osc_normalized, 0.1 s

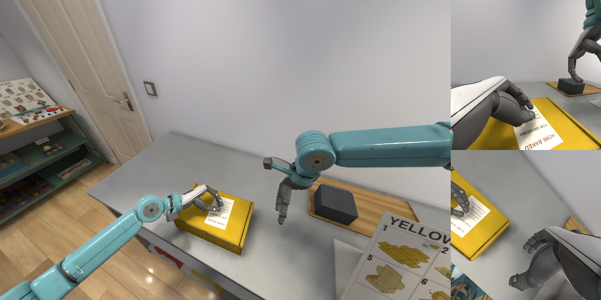R 344 -178 181, -53 25 -81, 74 -34 -59, 62, tips 15 8 125, 21 86 125, 4 86 125. L 417 5 109, -20 -75 -63, -88 41 -22, 2, tips 15 -38 124, 21 -55 125, 4 -55 125. Base. Camera 129 -4 604, 77 -4 -64, -5 -100 0

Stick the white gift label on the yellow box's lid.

[0.000, 0.000, 0.000, 0.000, 0.000, 0.000, -0.30, 0.000, 0.000, 0.000, 0.000, 0.000, 0.000, 0.000, 0.000, 0.000, 0.003, -0.002, -0.026, 0.002, -0.010, 0.000, 0.96, 0.000, 0.000, 0.000, 0.000, 0.000, 0.000, 0.000, 0.000, 0.000, 0.000, 0.000, 0.000]
